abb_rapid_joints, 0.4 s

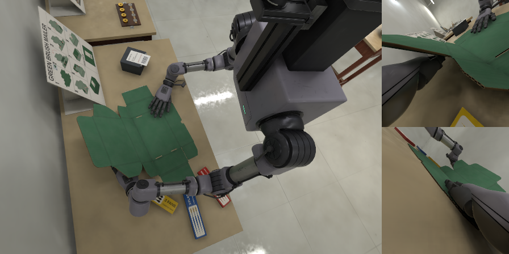R joints -20 23 107 82 -58 -81, 330 -202 727, 22 37 -90, 37 83 42, 30, tips 55 103 74, 30 143 97, 5 153 102, -20 145 97, -44 123 85. L joints 10 6 92 57 -78 -66, 503 149 786, 13 -29 -95, -38 87 -32, 30, tips 55 -104 75, 30 -143 97, 5 -153 102, -20 -144 98, -44 -120 89. Torso joints 454. Base. Camera 393 329 1718, -20 -37 -91, -98 12 17
T_ROB_R: MoveAbsJ [-20.4,23.0,106.6,81.9,-58.5,-81.3], vmax, fine, tool0;
T_ROB_R: g_MoveTo 29.9;
T_ROB_R: Set_thumb [55.1,103.5,74.0];
T_ROB_R: Set_index [30.3,143.3,96.6];
T_ROB_R: Set_middle [5.0,153.3,101.8];
T_ROB_R: Set_ring [-20.1,144.6,96.9];
T_ROB_R: Set_little [-44.5,122.8,84.7];
T_ROB_L: MoveAbsJ [10.5,6.4,92.2,56.8,-78.0,-65.7], vmax, fine, tool0;
T_ROB_L: g_MoveTo 29.8;
T_ROB_L: Set_thumb [55.2,-103.5,74.6];
T_ROB_L: Set_index [30.3,-143.4,97.2];
T_ROB_L: Set_middle [5.0,-153.2,102.1];
T_ROB_L: Set_ring [-20.1,-144.3,97.7];
T_ROB_L: Set_little [-43.7,-119.6,88.6];
Set_torso [453.9];
Set_base [0.0,0.0,0.0];

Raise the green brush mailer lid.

T_ROB_R: MoveAbsJ [-20.5,21.5,106.9,76.8,-59.0,-79.4], vmax, fine, tool0;
T_ROB_R: g_MoveTo 14.9;
T_ROB_R: Set_thumb [54.9,103.5,74.1];
T_ROB_R: Set_index [28.3,130.4,109.5];
T_ROB_R: Set_middle [5.0,147.5,108.0];
T_ROB_R: Set_ring [-20.2,144.3,97.1];
T_ROB_R: Set_little [-44.2,123.9,84.0];
T_ROB_L: MoveAbsJ [2.1,2.9,104.0,50.7,-79.0,-66.5], vmax, fine, tool0;
T_ROB_L: g_MoveTo 29.6;
T_ROB_L: Set_thumb [55.8,-104.3,74.6];
T_ROB_L: Set_index [30.1,-142.9,97.0];
T_ROB_L: Set_middle [5.0,-154.0,101.4];
T_ROB_L: Set_ring [-20.5,-144.4,97.6];
T_ROB_L: Set_little [-43.8,-122.1,85.0];
Set_base [0.1,0.0,0.0];
